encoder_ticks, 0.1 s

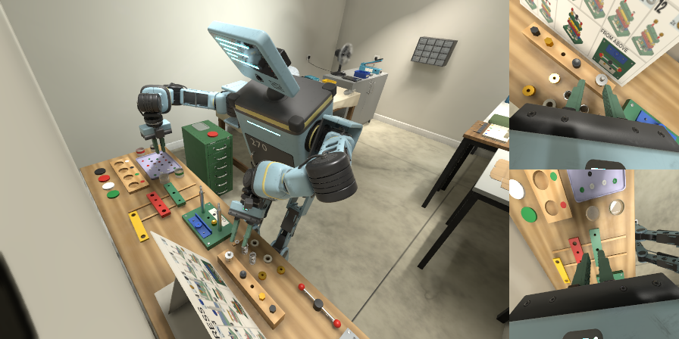R joints 109 68 -74 118 95 -103 -34, 416 -342 221, -1 -1 -100, -99 10 1, 15. L joints 130 26 -129 133 -131 84 -43, 444 174 109, 61 24 -76, 36 -93 0, 33. Torso joints 445. Base. Camera 804 539 761, -62 -54 -58, -68 73 5
3289,2822,1208,3388,3131,873,1662,15,3531,2347,582,3566,554,3009,1556,33,445,0,0,2048

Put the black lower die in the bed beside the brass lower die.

3288,2821,1207,3388,3131,873,1663,15,3516,2452,589,3536,518,2982,1457,33,445,0,0,2048
